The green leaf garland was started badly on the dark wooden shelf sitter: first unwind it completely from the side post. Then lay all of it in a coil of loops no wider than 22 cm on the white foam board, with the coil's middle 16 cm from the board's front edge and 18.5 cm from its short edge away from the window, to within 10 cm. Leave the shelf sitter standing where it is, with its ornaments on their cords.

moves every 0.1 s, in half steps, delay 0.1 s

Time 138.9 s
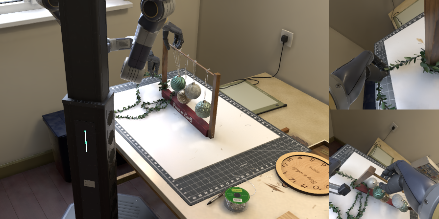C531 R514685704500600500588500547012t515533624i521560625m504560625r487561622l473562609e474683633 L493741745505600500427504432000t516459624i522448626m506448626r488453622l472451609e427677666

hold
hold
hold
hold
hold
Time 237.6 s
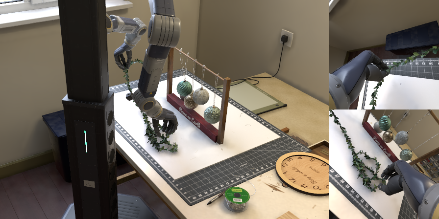C531 R504733598502600503568496573021t515529624i521565626m504565625r488564622l472566609e503611554 L459723730515599492589483458000t515459624i522448626m506448626r488453622l472451609e438645657

R494500500 L500500500500498500500
hold
hold
hold
hold
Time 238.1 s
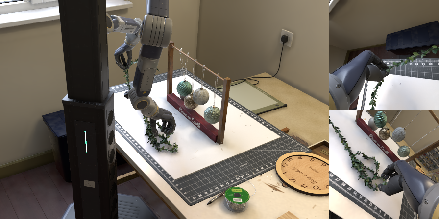C531 R503733598503600503573496568021t515528624i521565626m504565625r487566622l472568609e497611554 L459723730515599493590483459000t515459624i522448626m506448626r488453622l472451609e438645657

hold
hold
R492502527500512500500t500499500i500501500m500501500r500501500l500501500
R482502555500524500500
R475502568500530500500i500501500
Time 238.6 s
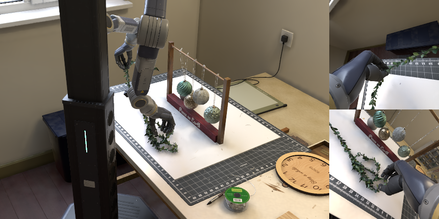C531 R502733600502600503576496565022t515528624i521565626m504565625r487566622l472568609e494612554 L459723730515599493590483459000t515459624i522448626m506448626r488453622l472451609e438645657

R474504571500530500500e410530531
R475504574500532500500e415534542
R476502572500532500500
R481502564501526498500
R485504550500520500500e462526537
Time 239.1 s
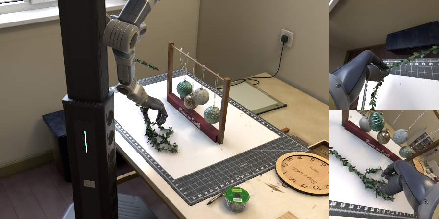C531 R495734622503600502593496538023t515528624i521566626m504566626r487566622l472569609e470620564 L459723730515599492589483459000t515459624i522448626m506448626r488453622l472451609e438645657

R490502526500512500500e488518519
R497500507 L499498497
hold
hold
hold
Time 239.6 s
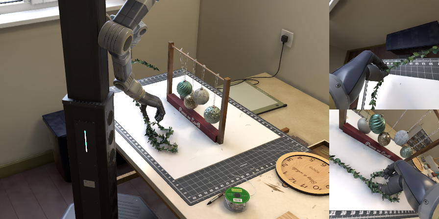C531 R494735627504600501595496531023t515528624i521566626m504566626r487566622l472569609e465624569 L459723730515599492589483459000t515459624i522448626m506448626r488453622l472451609e438645657

hold
hold
R494502498500494500500t500495500i500505500m500505500r500505500l500505500
R491508496500490500500t500489500i500511500m500511500r500511500l500511500
R493514495
R497516497500498500500
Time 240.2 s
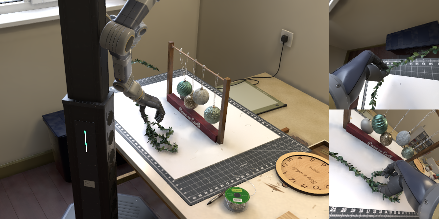C531 R493736627504600501594496535037t515521624i521573626m504573626r487574622l472576609e466624569 L459723730515599492589483459000t515459624i522448626m506448626r488453622l472451609e438645657

R498520499
R499526502
R500530500
R498532499
R498534499
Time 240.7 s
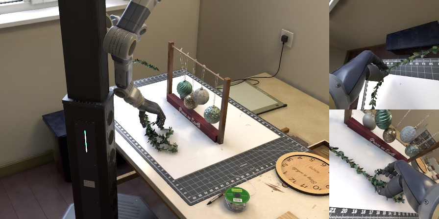C531 R493743627504600501593496535045t515517624i521577626m504577626r487577622l472580609e468629571 L459723730515599492589483459000t515459624i522448626m506448626r488453622l472451609e438645657

R498534499
R499528497
R501522498
R501514498
hold
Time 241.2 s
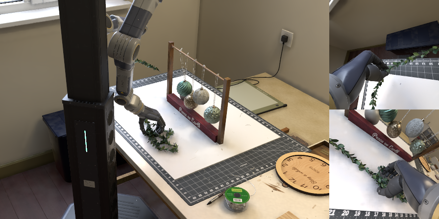C531 R493751627504600501593496535045t515517624i521577626m504577626r487577622l472580609e471635575 L459723730515599492589483459000t515459624i522448626m506448626r488453622l472451609e438645657

hold
Rt500506500i500494500m500495500r500495500l500494500
hold
Ri500494500m500494500r500495500
Rt500505500i500493500m500494500r500495500l500495500
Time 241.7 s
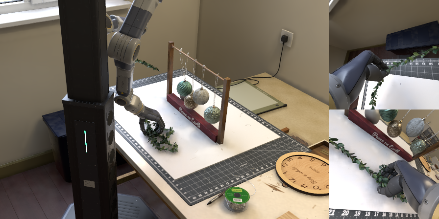C531 R493751627504600501593496535038t515520624i521573626m504573626r487574622l472575609e471635576 L459723730515599492589483459000t515459624i522448626m506448626r488453622l472451609e438645657

Rt500504500i500493500m500494500r500495500l500495500
Rt500504500i500493500m500494500r500495500l500495500
Rt500505500i500493500m500494500r500494500l500495500
Rt500506500i500493500m500494500r500494500l500495500
Rt500507499i500493499m500494499r500494500l500495500
